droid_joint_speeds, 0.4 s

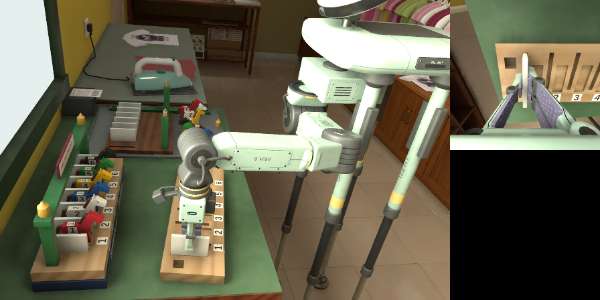R joints -85 103 86 78 78 97 16, 646 412 908, 0 0 -100, -20 -98 0, 6. Torso joints 603. Base. Camera 756 1028 1524, -23 -83 -50, -97 20 10

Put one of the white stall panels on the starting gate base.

[0.00, -0.06, 0.05, 0.03, 0.05, -0.07, -0.01, 1.00, 0.000, 0.000, 0.000, 0.000]
